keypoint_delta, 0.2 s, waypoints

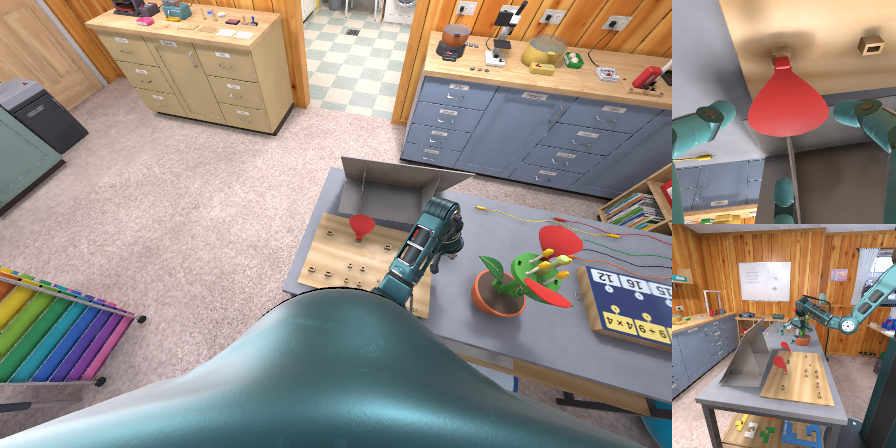R 305 687 374, 8 88 46, -64 -31 70, 91, tips 0 -54 152, 47 27 152, -46 27 152. Base. Camera 819, 0 85 53, 100 0 0

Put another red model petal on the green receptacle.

R493519504500499501503498502t500500500i500500500m500500500 B500500500
